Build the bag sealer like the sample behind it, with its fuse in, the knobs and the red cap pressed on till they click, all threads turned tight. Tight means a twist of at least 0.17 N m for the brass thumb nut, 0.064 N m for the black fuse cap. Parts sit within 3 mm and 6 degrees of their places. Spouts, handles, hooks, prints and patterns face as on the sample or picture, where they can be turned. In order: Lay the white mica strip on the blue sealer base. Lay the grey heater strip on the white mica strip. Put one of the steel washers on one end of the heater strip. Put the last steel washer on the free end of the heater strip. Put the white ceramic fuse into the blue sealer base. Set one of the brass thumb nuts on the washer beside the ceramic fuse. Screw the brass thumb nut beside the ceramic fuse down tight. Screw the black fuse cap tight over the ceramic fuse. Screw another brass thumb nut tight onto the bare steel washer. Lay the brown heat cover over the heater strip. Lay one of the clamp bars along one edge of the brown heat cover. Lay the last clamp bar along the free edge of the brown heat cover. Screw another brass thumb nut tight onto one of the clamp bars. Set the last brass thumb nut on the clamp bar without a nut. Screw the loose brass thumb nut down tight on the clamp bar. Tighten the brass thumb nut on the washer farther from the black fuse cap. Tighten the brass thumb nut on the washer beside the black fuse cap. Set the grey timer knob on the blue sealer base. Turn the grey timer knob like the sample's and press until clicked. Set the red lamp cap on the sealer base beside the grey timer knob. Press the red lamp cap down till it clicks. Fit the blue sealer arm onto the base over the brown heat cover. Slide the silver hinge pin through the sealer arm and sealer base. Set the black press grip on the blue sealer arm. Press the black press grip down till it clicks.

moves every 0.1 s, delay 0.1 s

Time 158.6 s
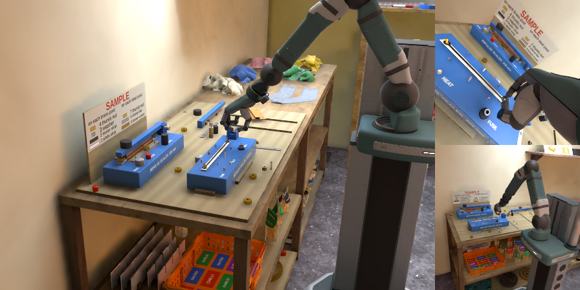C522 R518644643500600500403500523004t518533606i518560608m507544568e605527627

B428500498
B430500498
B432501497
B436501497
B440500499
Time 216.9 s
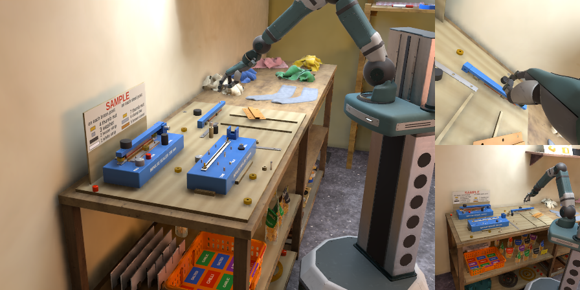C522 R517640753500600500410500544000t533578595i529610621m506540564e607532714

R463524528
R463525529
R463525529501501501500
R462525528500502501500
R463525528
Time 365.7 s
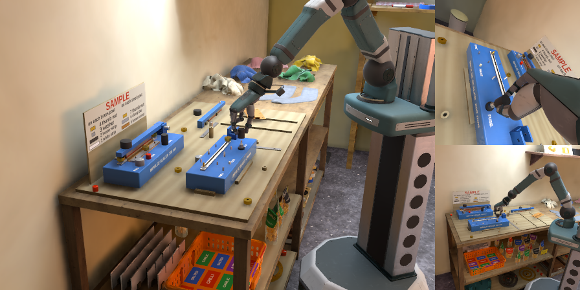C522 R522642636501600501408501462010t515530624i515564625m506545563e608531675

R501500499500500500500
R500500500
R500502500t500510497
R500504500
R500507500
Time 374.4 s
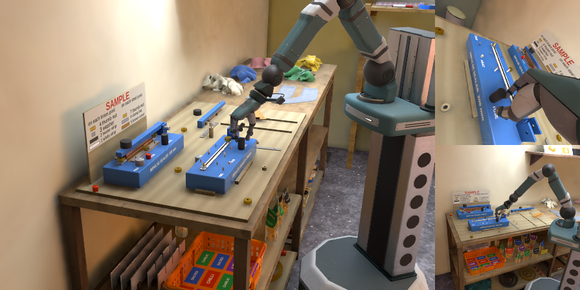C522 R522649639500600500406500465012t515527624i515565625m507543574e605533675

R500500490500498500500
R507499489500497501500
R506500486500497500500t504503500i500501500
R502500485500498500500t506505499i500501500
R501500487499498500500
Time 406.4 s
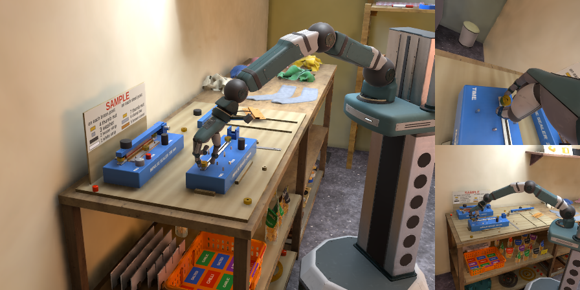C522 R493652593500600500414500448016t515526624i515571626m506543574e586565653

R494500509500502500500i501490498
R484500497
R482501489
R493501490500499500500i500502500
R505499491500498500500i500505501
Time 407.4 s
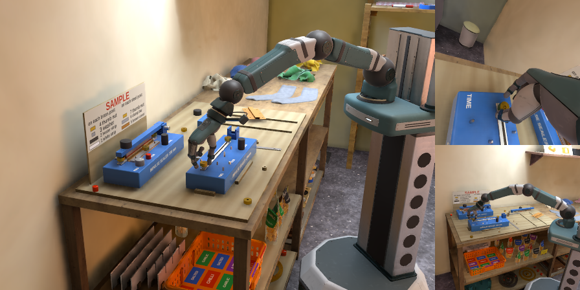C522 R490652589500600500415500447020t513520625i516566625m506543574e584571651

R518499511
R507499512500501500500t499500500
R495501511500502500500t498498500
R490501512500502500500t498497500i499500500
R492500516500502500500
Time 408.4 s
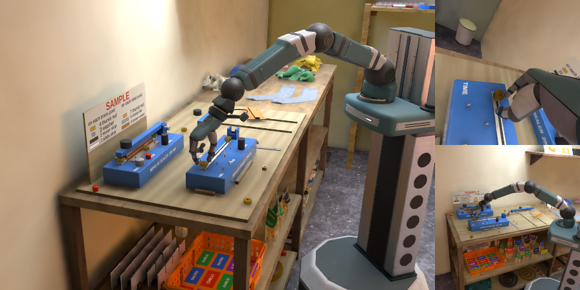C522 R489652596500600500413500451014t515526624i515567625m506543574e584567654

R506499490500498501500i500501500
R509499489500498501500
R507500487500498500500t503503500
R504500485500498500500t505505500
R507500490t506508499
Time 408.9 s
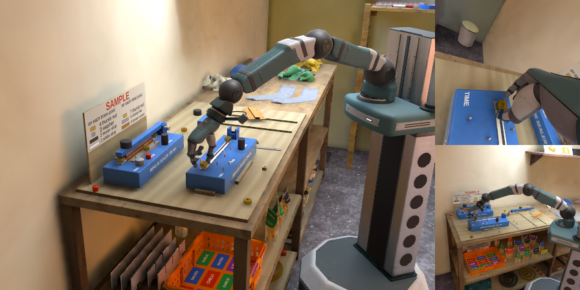C522 R489652591500600500414500448019t511521625i515567625m506543574e584570652

R516500503500499500500t505510499
R517500512500500500500
R507499512500501500500t499500500
R495500510500502500500t498497500
R490501512500502500500
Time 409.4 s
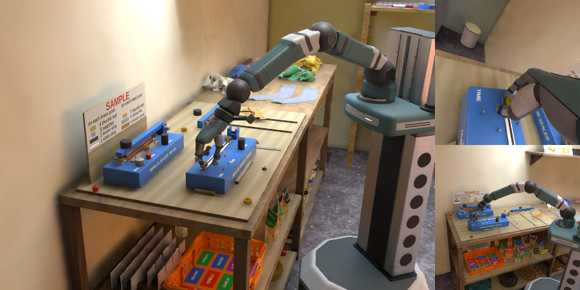C522 R495652591500600500415500447012t517529624i515569625m506543574e586564652

R492500515500502500500i500497500
R496500516500502500500i500495500
R494500510500502499500i500493499
R484500497i500494499
R482500488500500500500i500498499
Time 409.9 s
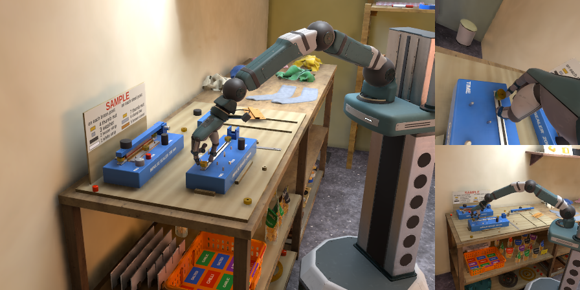C522 R491652597500600500413500451014t516526624i515568626m506543574e585564655

R494501488500499500500i500501500
R505499490500498501500
R509499490500498501500t502503500
R507500487500498500500i500501500
R504500485500498500500t506505500
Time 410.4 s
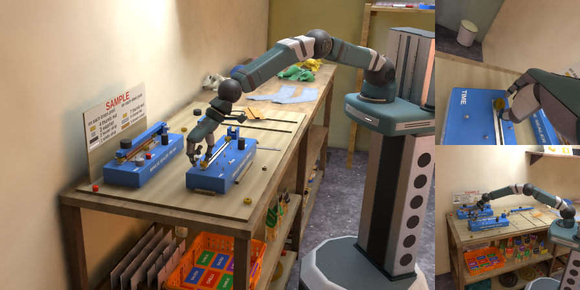C522 R489652592500600500414500449017t511523624i515566625m506543574e583570652

R507500490t507507500
R516500502t506510499
R518500511
R507499512500501500500t499500500
R495500511500502500500t498498500
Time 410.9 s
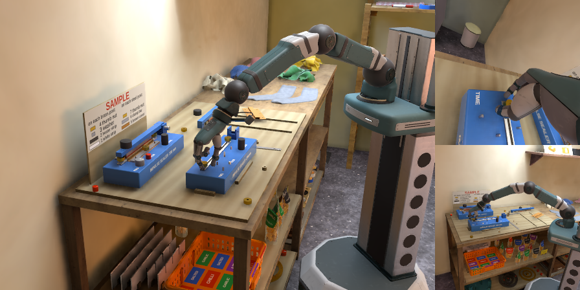C522 R495652590500600500415500447011t517529624i515567625m506543574e586565652

R490501512
R492500515500502500500
R496500517500503499500t499499500i499495500
R498500509
R497500492500499500500i500493499
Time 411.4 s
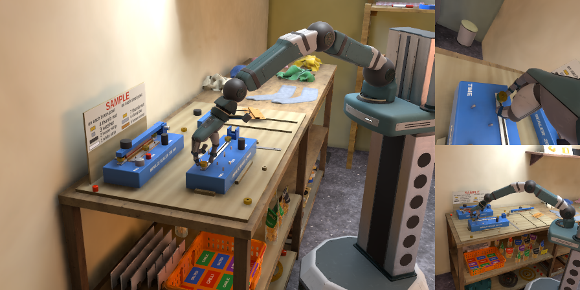C522 R492652596500600500413500450015t516527624i515571626m506543574e585564655

R496500484
R499500488500498500500
hold
Ri500501500
hold
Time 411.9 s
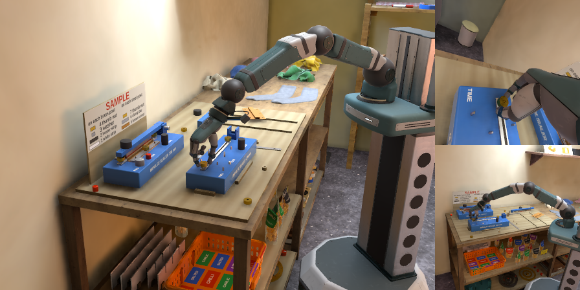C522 R491652593500600500414500449013t515526624i515566625m506543574e585567653

R500500499t500505500
hold
Rt500505500
Rt501504499i501496499m500500499
Rt501508497i502491498m500500497
Rt501513496i502488497
Rm500500497
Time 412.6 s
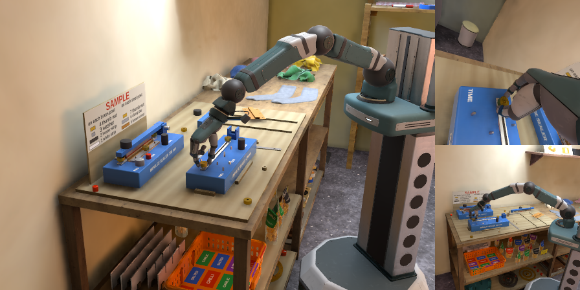C522 R491652593500600500414500449010t515529624i516565625m506543572e585567653

Rm500500497
Rm500500497
Rm500500497
Rm500500497
hold
Rm500500497
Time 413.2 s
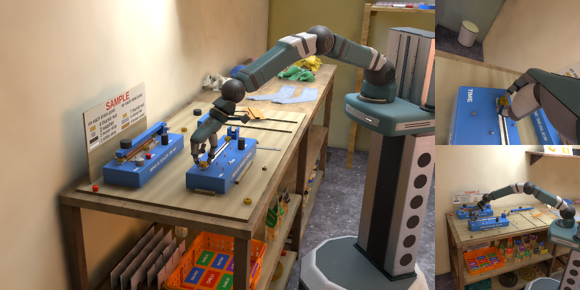C522 R491652592500600500414500449009t515529624i516564625m507543567e585567653

hold
hold
Rm500501498
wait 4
Rt501508498i501492498m500500501
Rt500497500i500504500m500500502
Rt498495500i501505500m500500503
Rt493497500i506503500m500500503
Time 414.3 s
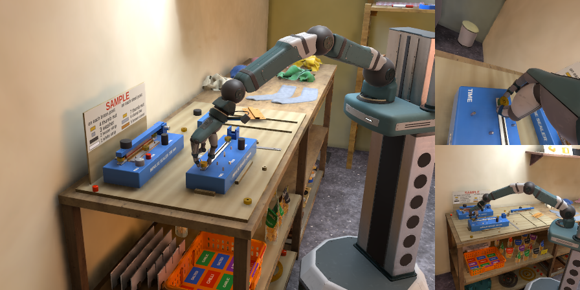C522 R491652592500600500414500449011t515528624i516565625m507544564e585567653

Rt488502500i512498500
Rt486506500i513494500m500500502
Rt490508500i509492500
Rt498509500i502491499m500500502
Rt507512499i495488497
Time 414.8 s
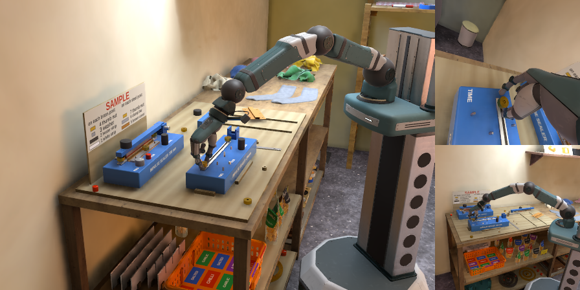C522 R491652592500600500414500449008t500530624i531563625m507544568e585567653

Rt511514498i492487496
Rt512509499i494491497
Rt512508499i495492497
Rt513508498i495492496m500500501
Rt513509497i494492496
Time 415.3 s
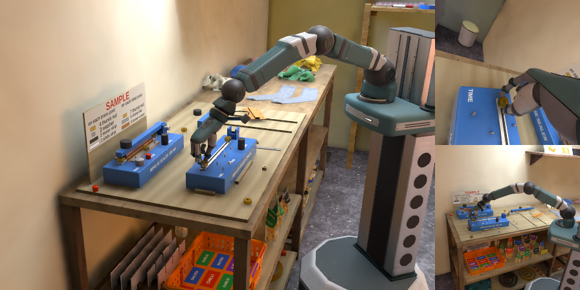C522 R491652592500600500414500449001t503534625i527558625m507544569e585567653

Rt514510497i494491496
Rt513511496i494490496
Rt513513496i495490496
Rt513514496i496489496
hold
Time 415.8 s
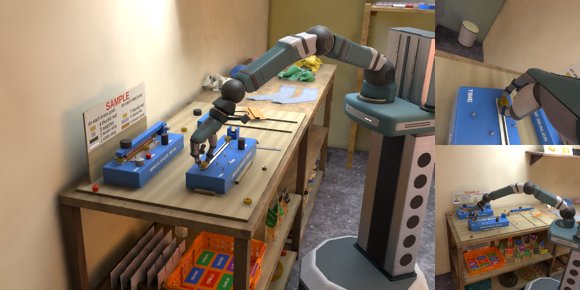C522 R491652592500600500414500449007t509530624i520562625m507544570e585567653

Rt507513496i499489496
Rt506505498i499497498
Rt506497500i498505500
Rt506495500i498506500
hold
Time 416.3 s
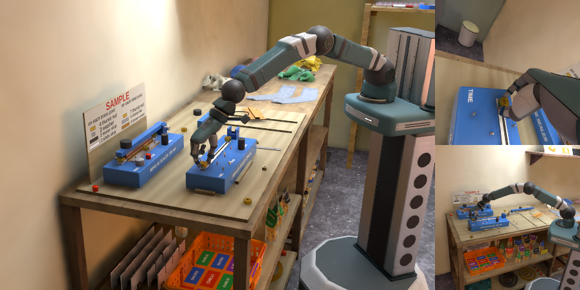C522 R491652592500600500414500449011t513528624i516564624m507544570e585567653

Rt500498500i500502500
Ri501501500
Rt499500500
Ri499500500m500500501
Ri499500501m500499504
Rt499500500
R500500500501499500500m500500502
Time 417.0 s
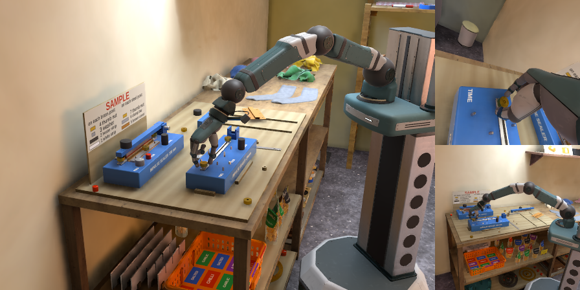C522 R491652592500600500414500449017t516525624i515569625m507544571e585567653

R500500500503495502500m500500501
R500500499506490504500
R501500499507488505500
R501500499507488505500
R501500499506488506500
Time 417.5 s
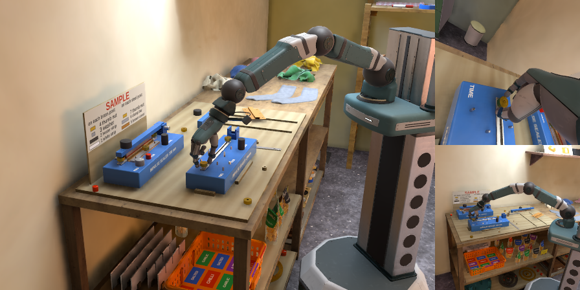C522 R491652592495600507421500439016t515525624i515569626m507543574e585568652

R501500499506488506500
R502500499506489506500
R502500499505490506500
R501500500503493504500
hold
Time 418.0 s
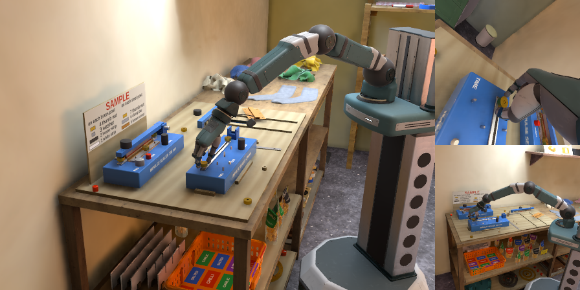C522 R491652592482597515435500424016t515525624i515569626m507543574e586566652

hold
hold
R500500500500500500500t500504500i500494500
hold
Rt500504500i501493500
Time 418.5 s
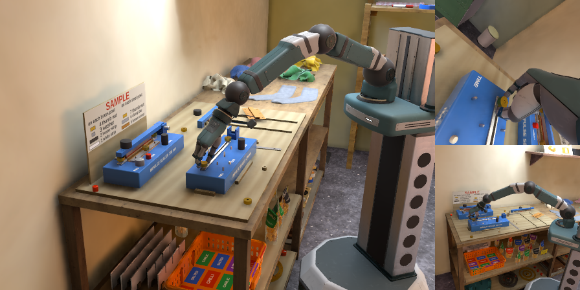C522 R491652592480597516437500422013t515527624i515566626m507543574e586566652

Rt500504500i501493500
Rt500502500i500496499
Rt500508498i501490497m500500498
Rt501515495i502484494m500500497
Rt502517495i503483494m500500497
Rt502518495i503482494m500500497
Rm500500497
Rm500500497
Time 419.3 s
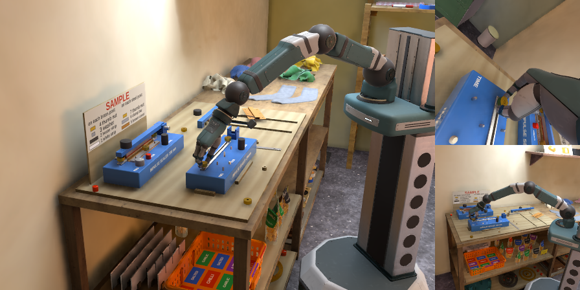C522 R491652592480597516437500422008t515529624i515562626m507543570e586566652

Rt502517495m500500497
hold
R500500501499503498500m500500497
R499500501496507495500
R499500501494511494500m500500497
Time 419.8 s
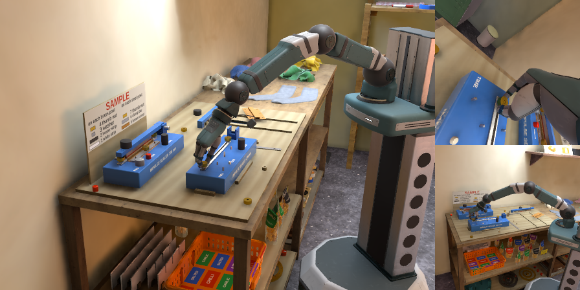C522 R491652592482597515435500424008t515530624i515562626m507544566e586566652

R499499502494512494500
R498499502494512494500
R498500502493513494500t505517495m499501499
R499500502493513494500
R499500503492513495500
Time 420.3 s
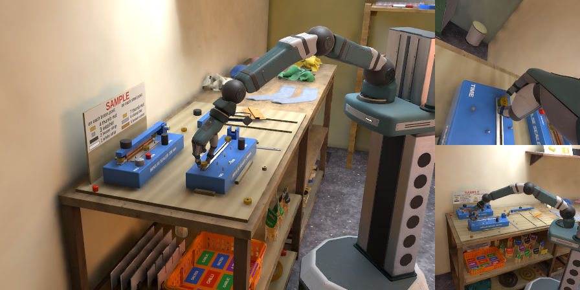C522 R491652592496600506420500440008t512530624i516562626m506544563e585568652

R499500503494510496500
R499500502497505498500t508517495
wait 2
Rt504509498i501491497
Rt499500500i500499500
Rt500498500i500502500
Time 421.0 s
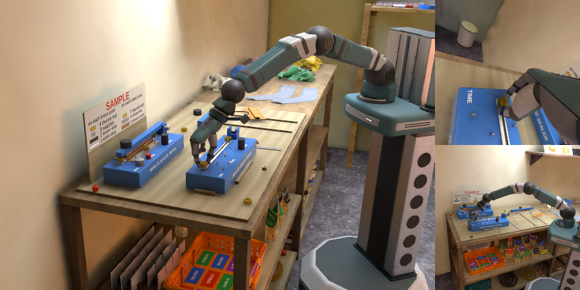C522 R491652592500600499414500450009t511529624i516562626m506545563e585568653

Rt501496500i500504500
Rt502491500i500510499m500500502
Rt503493500i500510499m500497504
Rt503497500i500505500m500498508
Ri499500500m500499507
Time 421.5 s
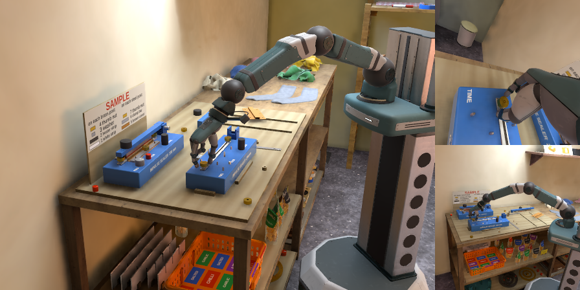C522 R491652593500600499413500450021t512521624i516572625m506544565e584568653

R500497500m500501506
R500492500m500501504
R501486500
R500480500
R500482500
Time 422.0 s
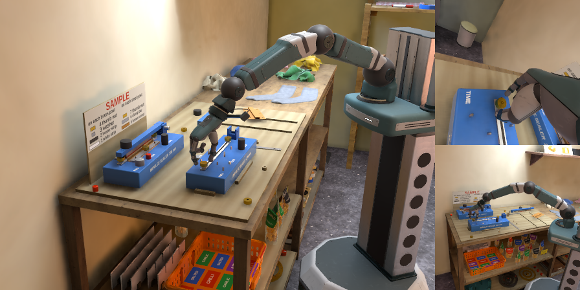C522 R491649593500600499413500450021t514521624i515572625m506543573e585566653

hold
R500498500
hold
hold
R501502500503495502500t501502500i501498500
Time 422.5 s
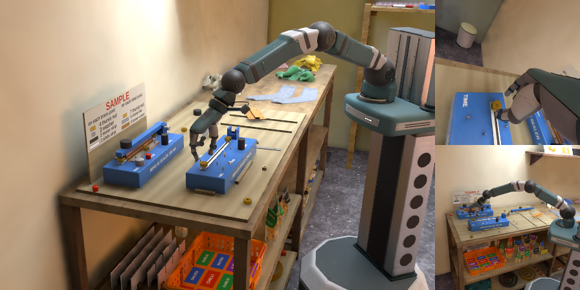C522 R491644592500600499413500450021t514521624i515572625m506543574e586564654

R501505499506489505500t501508499i501492499m500500499
R501507499508486506500t501503500i500497500m500501500
R501507499508486506500t501508498i501492498m500500498
R501507499508487506500t500498501i499502501m500500501
R502509499507487506500i499502501
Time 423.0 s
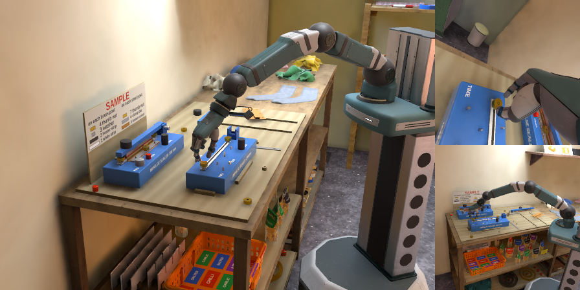C522 R491647592490599510425500433011t516528623i516565624m506543573e586565653

R501512499505491504500
R500512500502496502500i500501500
R500508500
hold
hold
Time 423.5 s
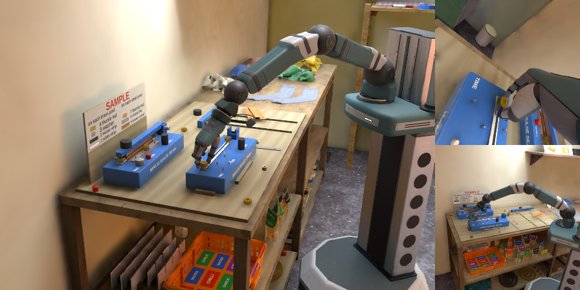C522 R491652592484598515433500426017t515524625i515569626m506543574e586567652

hold
Rt500507500i500494500
hold
Rt500507500i500494500
Rt500501500i500494500
Rt500506498i500494498
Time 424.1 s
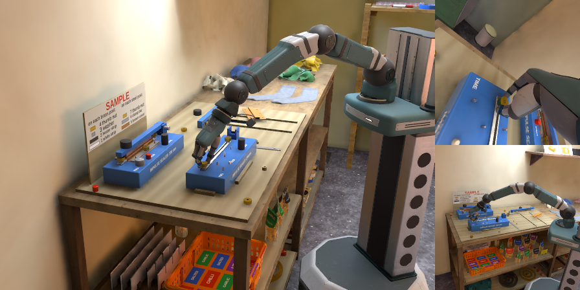C522 R491652592484598515433500426010t515529625i515564626m506543574e586566652

Rt501515495i502486495m500500498
Rt502524492i504479492m500500497
Rt503525491i504478491m500500497
Ri504477491m500500497
Rm500500497
Rm500500497
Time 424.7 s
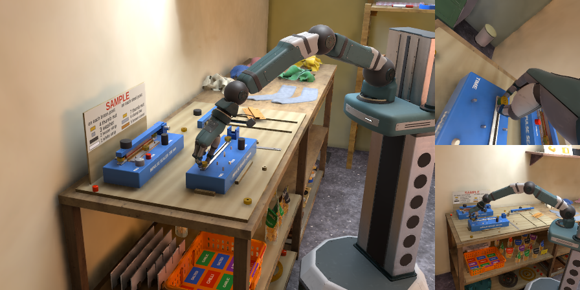C522 R491652592484598515433500426007t515531624i517563625m506543571e586566652

Rm500500497
hold
Rm500500497
R500499500498505497500
R499499500495510494500m500500497
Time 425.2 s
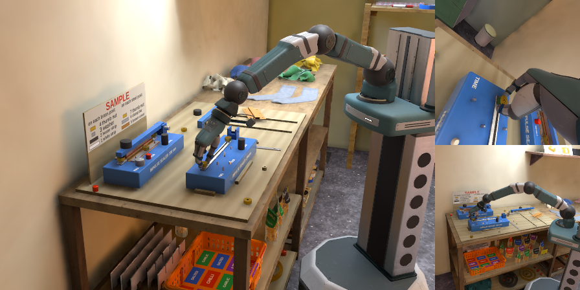C522 R491652593484598514432500427007t516531624i519563626m506544566e586566652

R499499500493512494500
R500499500493513494500
R499499500492513494500t504524491m500501499
R499499500492513494500
R500499500492513495500t507524492
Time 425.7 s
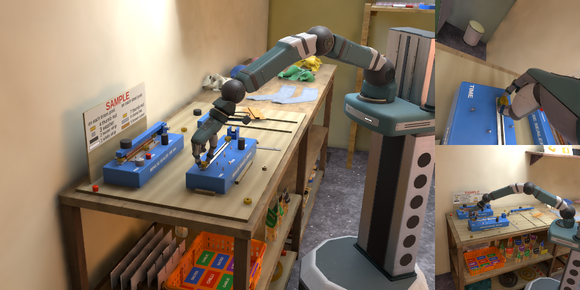C522 R491652593498600504417500444007t512531624i519562626m506544563e585568652

R499499500492513495500
R500499501491513496500t510524492m500501500
R500499501491513496500
R500499501491513496500t513524491
R500500501491512497500
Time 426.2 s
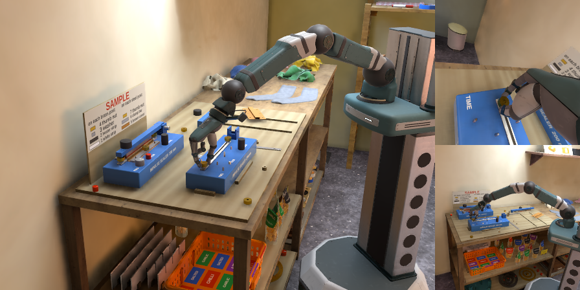C522 R491652593505599488406501465007t510531624i520562626m506545563e585566653

R500499500494508499500
Rt515524491
hold
Rt516524491
R500500500500500500500
hold
